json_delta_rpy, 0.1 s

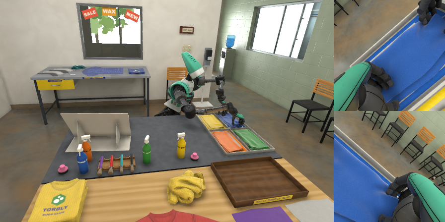R 653 -222 26, 2 9 -100, 68 73 8, 43, tips 15 18 124, 21 76 125, 4 76 125, -13 72 122, -28 74 109. L 494 -106 32, -24 -27 -93, -83 -45 34, 29, tips 15 -25 124, 21 -69 125, 5 -69 125, -12 -70 122, -27 -71 109. Base. Camera 748 -1860 806, -39 82 -41, 90 44 4

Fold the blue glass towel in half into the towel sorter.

{"right": {"grip": 0.54, "thumb": {"thumb_x": 0.0, "thumb_y": -2.0, "thumb_z": 0.5}, "index": {"index_x": 0.0, "index_y": 2.0, "index_z": 0.0}, "middle": {"middle_x": 0.0, "middle_y": 2.5, "middle_z": 0.0}, "ring": {"ring_x": -0.4, "ring_y": 4.2, "ring_z": 0.0}, "little": {"little_x": 0.0, "little_y": 4.1, "little_z": 0.0}}, "left": {"grip": 0.32}}
